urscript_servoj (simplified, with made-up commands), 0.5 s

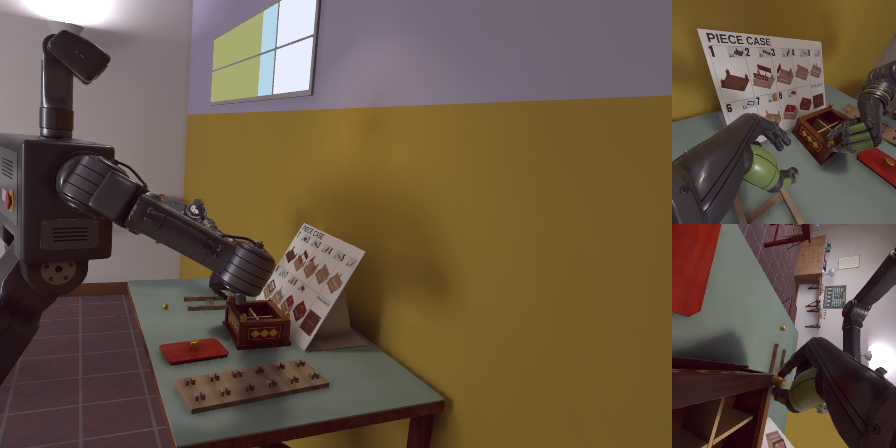R joints 59 42 -80 99 -71 39 65, 457 -21 87, 53 47 -70, -67 74 0, 5, tips 15 31 124, 16 58 126, 7 44 66, -10 41 59, -21 40 53. L joints 54 44 -60 79 115 -54 -8, 513 119 138, -38 -60 -70, -83 56 -3, 34, tips 15 -22 125, 23 -71 126, 6 -71 126, -10 -40 66, -22 -39 60. Torso joints 455. Base. Camera -259 -1228 535, 66 73 -15, 75 -66 10
right: servoj([1.0218, 0.7299, -1.4038, 1.7222, -1.2416, 0.6838, 1.1331])
right: rq_move(241)
right: set_thumb([0.015, 0.031, 0.124])
right: set_index([0.016, 0.058, 0.126])
right: set_middle([0.007, 0.044, 0.066])
right: set_ring([-0.010, 0.041, 0.059])
right: set_little([-0.021, 0.040, 0.053])
left: servoj([0.9401, 0.7720, -1.0469, 1.3860, 2.0049, -0.9501, -0.1332])
left: rq_move(164)
left: set_thumb([0.015, -0.022, 0.125])
left: set_index([0.023, -0.071, 0.126])
left: set_middle([0.006, -0.071, 0.126])
left: set_ring([-0.010, -0.040, 0.066])
left: set_little([-0.022, -0.039, 0.060])
set_torso([0.455])
set_base([0.000, 0.000, 0.0000])

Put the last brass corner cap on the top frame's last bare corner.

right: rq_move(207)
right: set_thumb([0.015, 0.024, 0.124])
right: set_index([0.015, 0.071, 0.125])
right: set_middle([0.007, 0.042, 0.071])
right: set_ring([-0.010, 0.040, 0.064])
right: set_little([-0.021, 0.040, 0.055])
left: set_thumb([0.015, -0.021, 0.124])
left: set_index([0.023, -0.071, 0.125])
left: set_middle([0.005, -0.071, 0.126])
left: set_little([-0.021, -0.039, 0.060])
set_base([0.000, 0.000, 0.0006])
